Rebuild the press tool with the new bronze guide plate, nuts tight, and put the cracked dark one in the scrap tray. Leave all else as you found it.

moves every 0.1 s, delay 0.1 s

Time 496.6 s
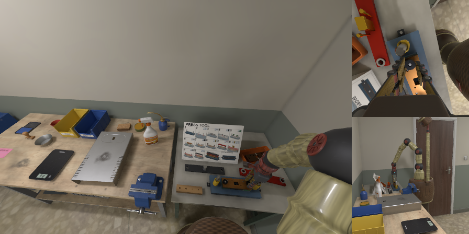C543 R613708323500600500453500412027e575554276

R500499499501556499500
R500499499501556499500
R500499499501552499514
R499499499500534499506
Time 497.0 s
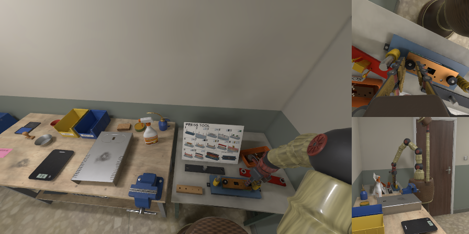C543 R613708323500600500403500474027e575554275

R499499499500514499500
hold
R499499499501497499500
R499499499501478499500
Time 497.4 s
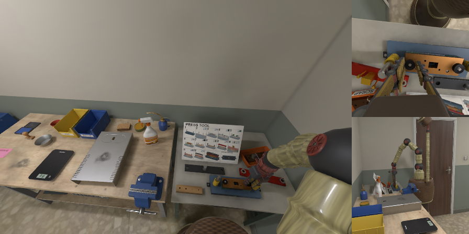C543 R613708323500600500400500495033e575554275

R499498499500458500500
R499498499499448500500
R499498499500446500500
R499499499500446500500
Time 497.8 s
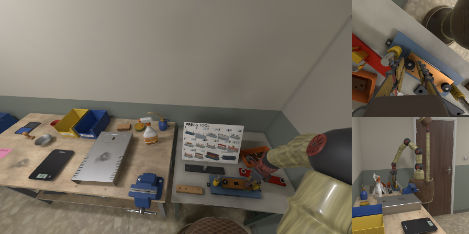C543 R612708323500600500421500439033e575554275

R500498499500446500500
R500498499500446500500
R499498499500447500500
R499499499500447500500
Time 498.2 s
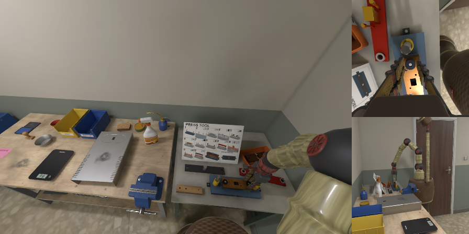C543 R613708323500600501489501401033e575553275

R499499499500446500500
R499499499500446500500
R499498499500446500500
R500498499500446500500
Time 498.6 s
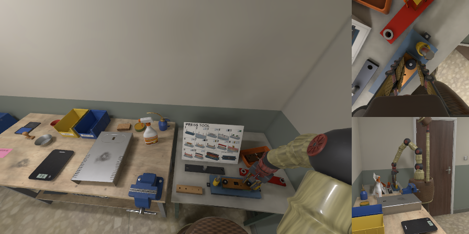C543 R612708323500600501564500423033e575553275

R500498499500446499500
R499499499500446499500
R499499499499446500500
R499499499499447500500
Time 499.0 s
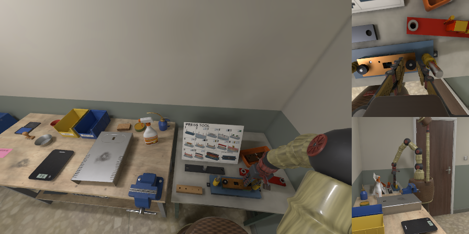C543 R612708323500600501600500493033e575553275

R500498500500447500500
R499498499500446500500
R499498499500446500500
R499499499500446500500
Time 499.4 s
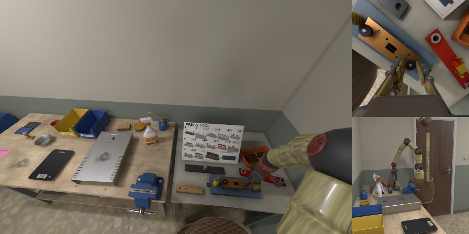C543 R612708323500600500575500566033e575553275

R499499499500446500500
R499499499500446500500
R499498499500447500500
R500498499500447500500
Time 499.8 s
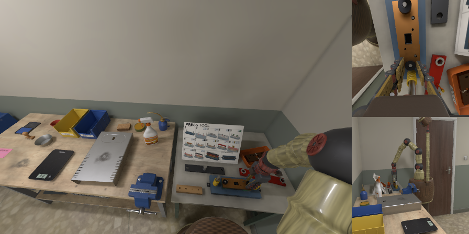C543 R612708323500600500504500600033e575554276

R500498499500450500483
R500499499500467500500
R500499499500486500500
R500499499500496500500
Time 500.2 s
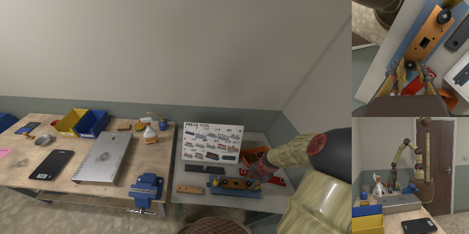C543 R613708323500600500448500585031e575553276

hold
R499498499
hold
hold
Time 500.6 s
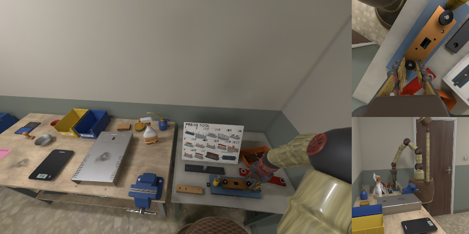C543 R613708323500600500446500584027e575554276

hold
hold
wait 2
R499497498
hold
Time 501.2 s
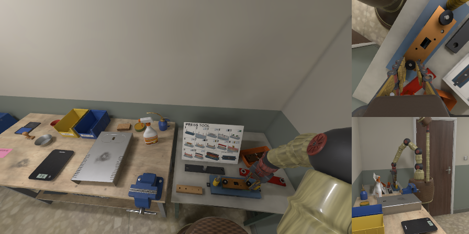C543 R613708323500600500446500584027e575554276

hold
R499497498501523500500
R499497498501546500500
R499497499500555500500
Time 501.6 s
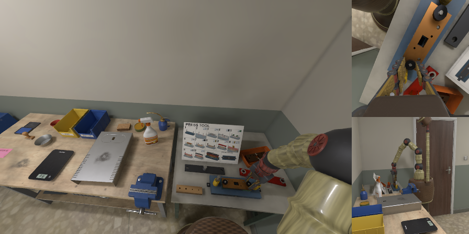C543 R613708323500600501467500594027e575553275

R499497499500555500500
R499497499500555500500
R499497499500555500500
R499497499500555500500
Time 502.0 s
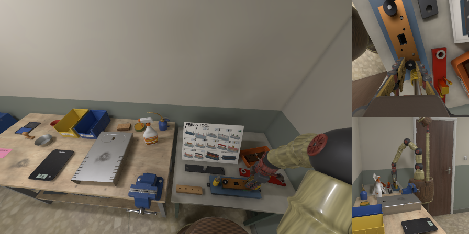C543 R613708323500600500546500589027e575553275

R499497499500555500500
R499497499500555500500
R499497499501555500500
R499497499501555500500
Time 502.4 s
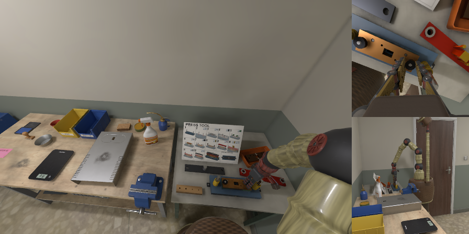C543 R613708323500600500596500527027e575554275

R499497499500555500500
R499497499500555500500
R499497499500556500500
R499497499500556500500
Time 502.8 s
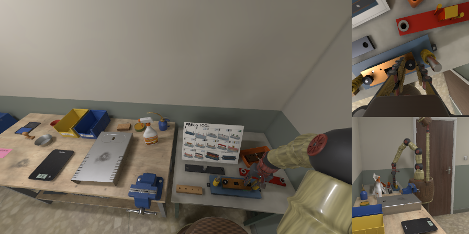C543 R613708323500600500586500448027e575554275

R499497499500555499500
R499497498500555499500
R499497498500555500500
R499497498500555500500
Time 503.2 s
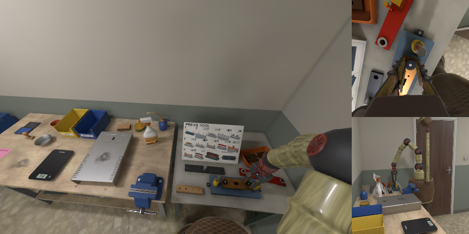C543 R613708323500600500520500402027e575554275

R499497498500555499500
R499496498500555500500
R499496498500555500500
R499496498500555499500
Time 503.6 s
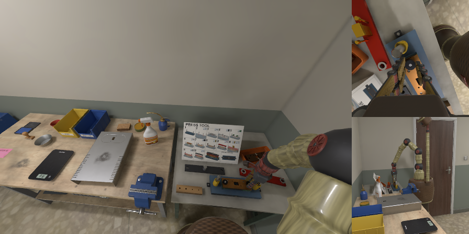C543 R613708323500600500442500418027e575554275

R499496498500555499500
R499496498500555500500
R499496498500552500515
R498497498500534499507
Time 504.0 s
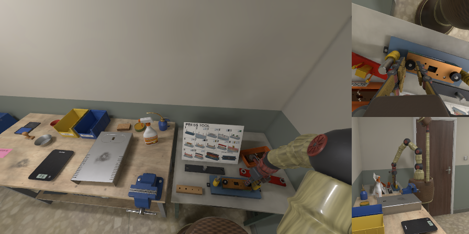C543 R613709323500600500401500486027e575554275

R498497498500514499500
hold
R498498500500497500500
R499500500500478500500
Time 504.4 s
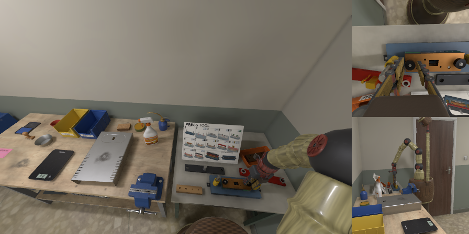C543 R613708323501600500400501507034e575553275

R499500500500457500500
R499499499500447500500
R499498499500446500500
R500498498500447500500
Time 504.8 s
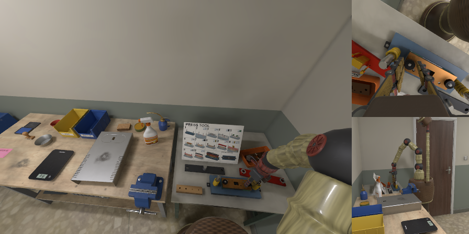C543 R612708323501600501415501448034e575554275

R500498499499447500500
R499498499499446500500
R499498499500446500500
R499499499500446500500
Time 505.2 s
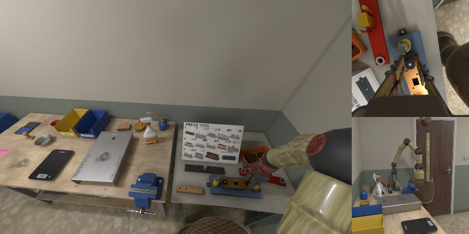C543 R612708323500600500478500403034e575554275

R499499499500446500500
R499498499500446500500
R500498499500446500500
R500498499500446500500
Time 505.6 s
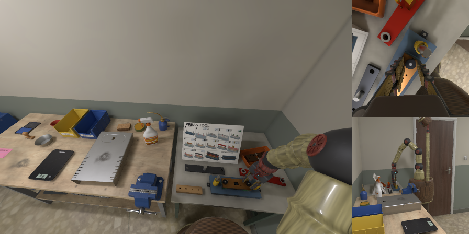C543 R612708323500600500555500416034e575554275

R499499499500447500500
R499499499500447500500
R499499499500446500500
R499498499500446500500
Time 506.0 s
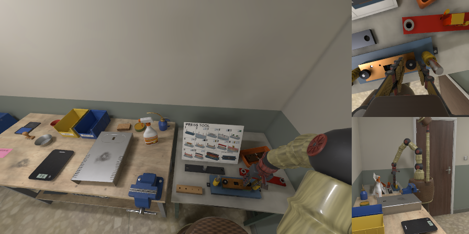C543 R612708323500600501598500481034e575554275

R499498499500446499500
R500498499500446499500
R499499499500446500500
R499499499499447500500
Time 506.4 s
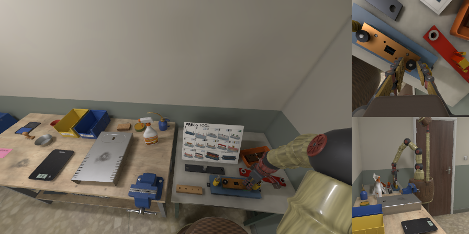C543 R613708323500600501582499557034e575553275

R499498499500447500500
R500498499500446500500
R500498499500446500500
R499499499500446500500
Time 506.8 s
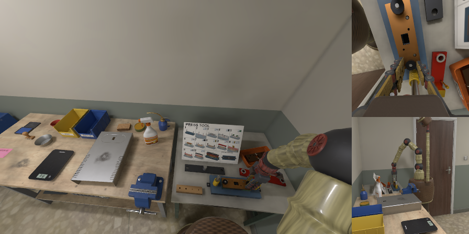C543 R613708323500600500516500599034e575553275

R499499499500450500482
R499499499500467500500
R500498499500486500500
hold
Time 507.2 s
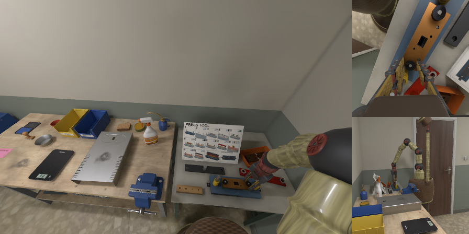C543 R613708323500600500458500591034e575554276

hold
R500498498500500500500
hold
hold
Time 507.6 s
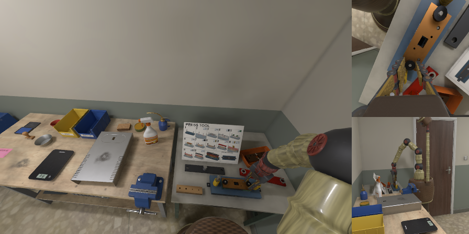C543 R613708323500600500457500590027e575554275

hold
R500498498500523499500
R500498498500546499500
R500498498500555500500
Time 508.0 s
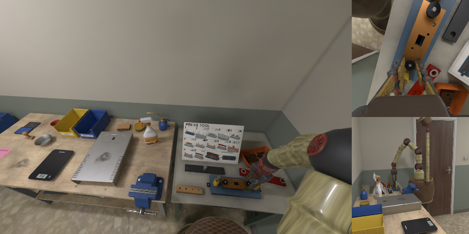C543 R613708323500600500478500597027e575554275

R500498498500555500500
R500498498500556500500
R499498498500556500500
R499498497500556500500
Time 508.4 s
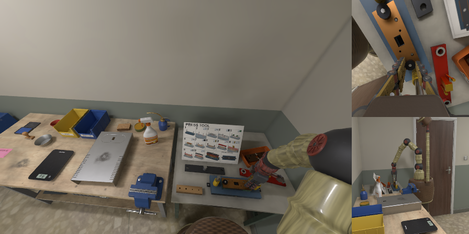C543 R613708323500600500555500583027e575554275

R499498497500556500500
R499498497500556500500
R499498497500556500500
R498498498500556499500
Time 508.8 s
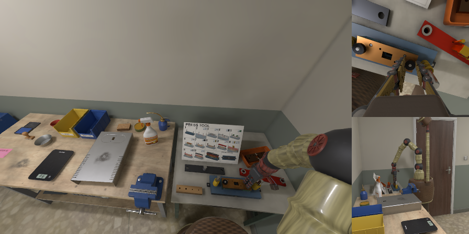C543 R613708323500600501599500517027e575554275

R498498498500556500500
R498498498500556500500
R498498498500556500500
R498498498500556500500
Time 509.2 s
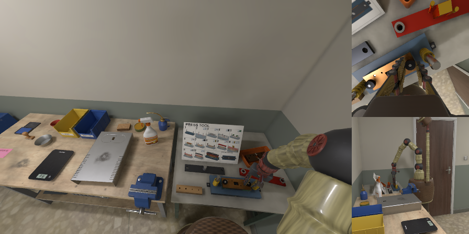C543 R613709323500600501580500439027e575554275

R498498498500557500500
R498498499500556500500
R498498499500556500500
R498497499500556500500
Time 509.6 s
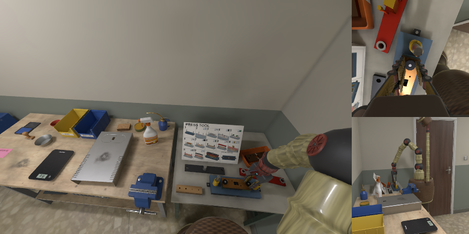C543 R613709323501600500510500400027e575554275

R498497499500556500500
R498497499501556500500
R498497499501556500500
R499497499500556500500
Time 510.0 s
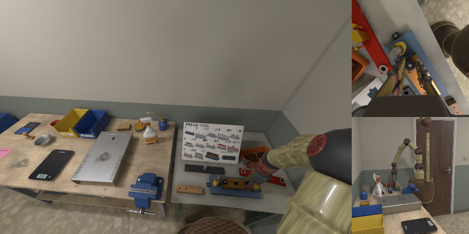C543 R613709323500600500434500425027e575554275

R499497499500556500500
R499497499501556500500
R499497499501552500514
R499498499500534499507
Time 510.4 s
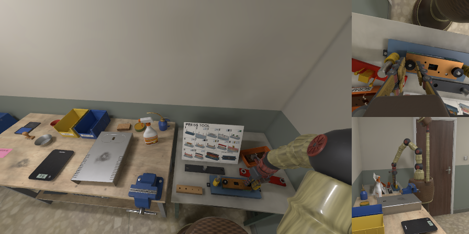C543 R613709323500600501400500497027e575554275

R498498499500515499500
R498498499500504500500
R499498499500497500500
R499499499500477500500
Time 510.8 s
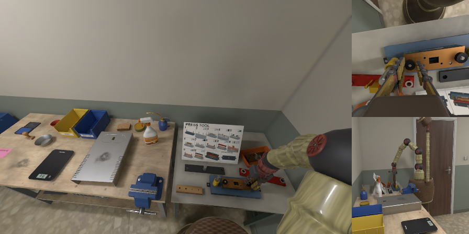C543 R612709323500600500402500519031e575554275

R499499500500457500500
R499499499500448500500
R499498499500446500500
R499498499500446500500
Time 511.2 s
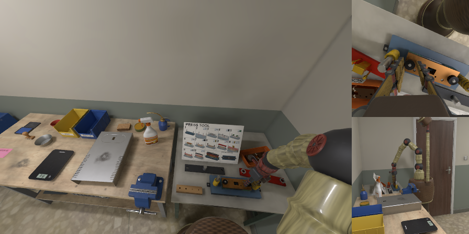C543 R612709323500600500409500459034e575554275

R499498499500446500500
R500498499500446500500
R500499499500447500500
R499499499500447500500
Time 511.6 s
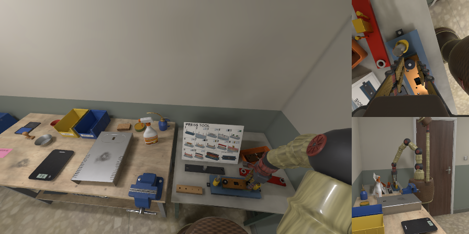C543 R613709323500600500467500406034e575554275

R499499499500446500500
R499498499500446500500
R499498499500446500500
R499498499500446500500
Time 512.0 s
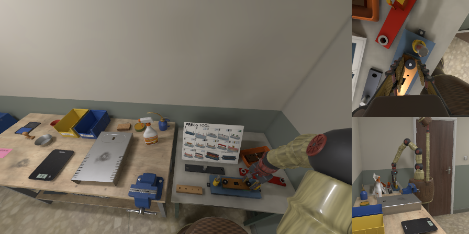C543 R612709323500600500544500410034e575554275

R500498499500446500500
R500499499500446500500
R499499499500447500500
R499498499500447499500
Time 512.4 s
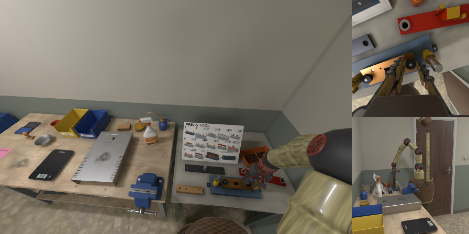C543 R612709323500600500595500470034e575554275

R499498499500446499500
R499498499500446500500
R499499499500446500500
R500499499500446500500
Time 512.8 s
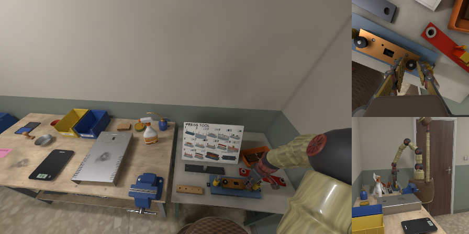C543 R612709323500600500588500547034e575554275

R499499499500446500500
R499498499500447500500
R499498499500447500500
R499498499500446500500
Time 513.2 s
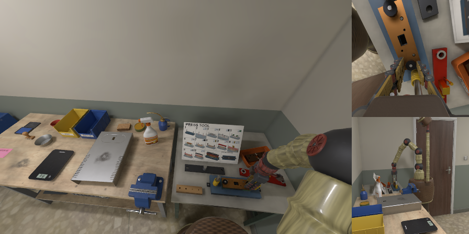C543 R612709323500600500528500596034e575554275

R500498499500449500482
R500498499500467500500
R500499499500486500500
R500499499
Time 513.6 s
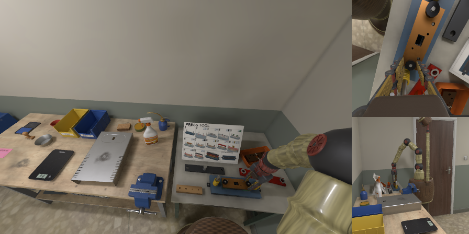C543 R613709323500600500469500595034e575554275

hold
hold
hold
hold
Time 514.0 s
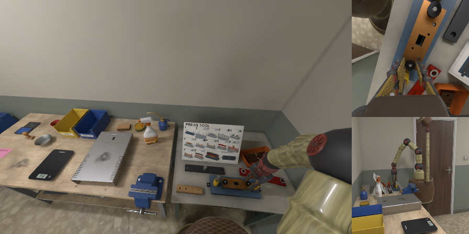C543 R613709323500600500468500595028e576554275

hold
R499498498500523499500
R499498498500546499500
R499498498500555500500
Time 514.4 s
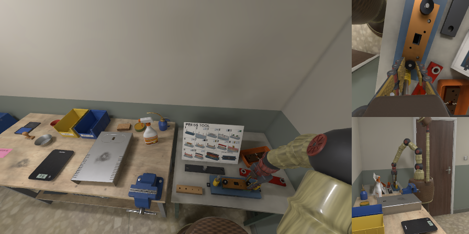C543 R613709323501600501489499599027e575554275

R499498498500555501500
R499498498500556500500
R499498498500556500500
R499498498500556500500
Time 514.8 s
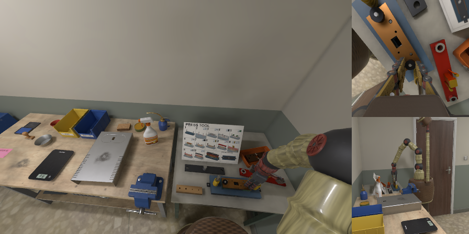C543 R613709323501600500565499576027e575554275

R499498498500556500500
R498498498500556500500
R498498498500556500500
R498498498500556500500
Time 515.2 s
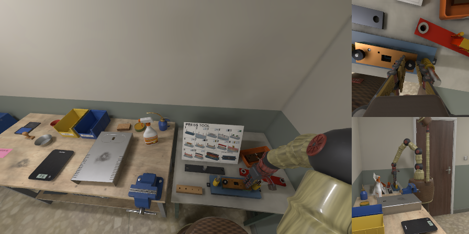C543 R613709323500600500600500504027e575554275

R498498498501556500500
R498498499500556500500
R498498499500556500500
R499498499500556500500
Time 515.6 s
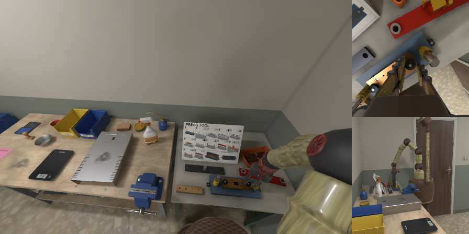C543 R613709323500600500571500430027e575554275

R499497499500556500500
R499497499500555500500
R499497499500555500500
R499497499500555499500
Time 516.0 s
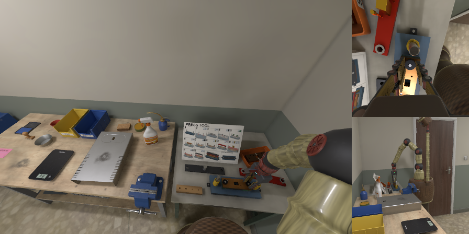C543 R613709323500600500497500400027e575554275

R499497499500555499500
R499497499500555500500
R499497499501555500500
R499497499501555500500
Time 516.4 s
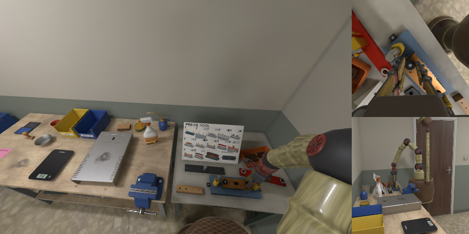C543 R613709323500600500425500434027e575554275

R499497499500555499500
R499497499500555499500
R499497498500552500514
R499498498501534500506
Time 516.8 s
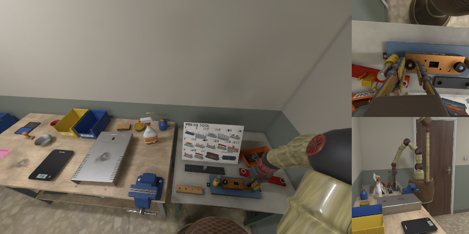C543 R613709323500600500400500509027e575554275

R498498498500514499500
hold
R498498498500497500500
R499499499500478500500
